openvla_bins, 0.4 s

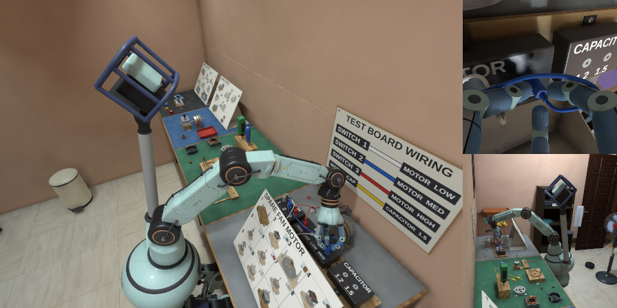R 354 334 863, 1 100 10, -16 10 -98, 20, tips 0 -18 146, 15 9 146, -16 9 146. Base. Camera 899, -9 -80 -59

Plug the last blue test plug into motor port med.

127 126 127 128 128 128 58 128 125 128 132 131 127 126 128 128 128 128 128
